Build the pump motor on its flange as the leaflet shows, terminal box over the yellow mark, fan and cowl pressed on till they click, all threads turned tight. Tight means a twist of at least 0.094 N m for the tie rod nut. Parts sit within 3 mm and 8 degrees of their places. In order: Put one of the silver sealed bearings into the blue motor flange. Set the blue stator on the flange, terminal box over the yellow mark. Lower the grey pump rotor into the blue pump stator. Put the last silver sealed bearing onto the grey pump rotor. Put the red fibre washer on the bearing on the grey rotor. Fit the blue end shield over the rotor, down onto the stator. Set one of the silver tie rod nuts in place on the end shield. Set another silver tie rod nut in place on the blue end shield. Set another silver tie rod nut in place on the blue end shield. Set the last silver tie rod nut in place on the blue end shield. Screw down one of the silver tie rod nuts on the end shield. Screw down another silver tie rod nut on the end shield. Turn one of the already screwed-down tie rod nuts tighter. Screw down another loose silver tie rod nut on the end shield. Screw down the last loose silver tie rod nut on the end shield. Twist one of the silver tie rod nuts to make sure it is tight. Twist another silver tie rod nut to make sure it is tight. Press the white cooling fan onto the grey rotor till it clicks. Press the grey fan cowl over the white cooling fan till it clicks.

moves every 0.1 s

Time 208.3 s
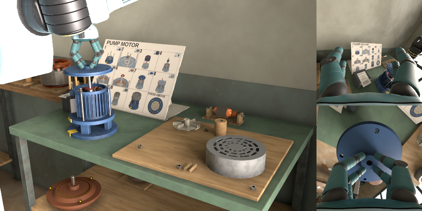C518 R438557533501600499600499495018t520484630i519518630m481516630r481485630e493491482 L369516583593507535535468412112t519566631i519434631m481434631r481566631e326568512

R501525497i501479491m501481492r501520491
R501524497i501479491m501481492r501520491
R500515498i501479491m501481492r501520491
R500506498i501479491m502481492r501520491
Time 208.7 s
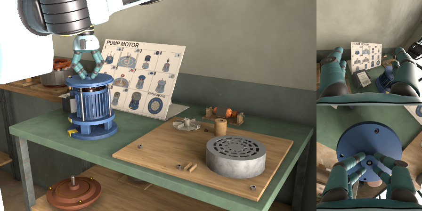C518 R438566533501600500600499497018t520484630i519518630m481516631r481485630e493495483 L369516583593507535535468412112t519566631i519434631m481434631r481566631e326568512

Ri502479491m502481491r502520491
Ri502479491m502481491r502520490
Rt498512496i502479491m502481492r502520491
Ri502479491m502481492r502520491
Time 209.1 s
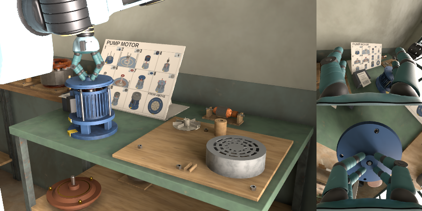C518 R438566533501600500600499497018t519484630i519518630m481516630r481485630e493495483 L369516583593507535535468412112t519566631i519434631m481434631r481566631e326568512

Ri502479491m502481491r502520491
R501501498t499512495i502479491m502481491r502520491
R501507498i502479491m502481491r502520491
R501512497500500501500i502479491m502481491r502520491
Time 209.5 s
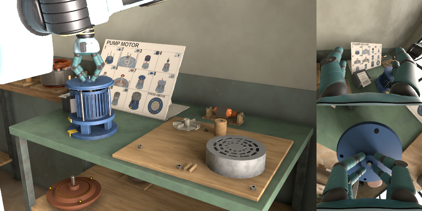C518 R438568533501600500600499497018t519484630i519518630m481517630r481485630e494496483 L369516583593507535535468412112t519566631i519434631m481434631r481566631e326568512

R501513498i502479491m502481491r502520491
R501509498i502479491m502481491r502520491
R500504498i502479491m502481491r502520491
Ri502480491m502482492r502520491
R500501498i502480491m502481492r502520491
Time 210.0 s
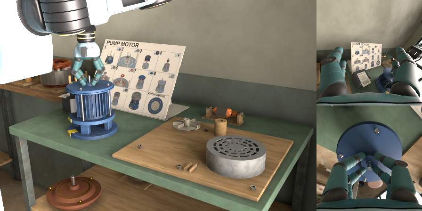C518 R438571533500600500600500497018t519484630i519518630m481516630r481485630e494498483 L369516583593507535535468412112t519566631i519434631m481434631r481566631e326568512

Ri502480491m502481492r502520491
Ri502480491m502481492r502520491
Ri502480491m502481492r502520491
R500500498i502479491m502481492r502520491
R500499498i502479491m502481492r502520491
Ri502479491m502481492r502520491
R501492498i502480491m502481492r502520491
R501480498501500499500i502479491m502481492r502520491
R509470497505498497500i502480491m502481492r502520491
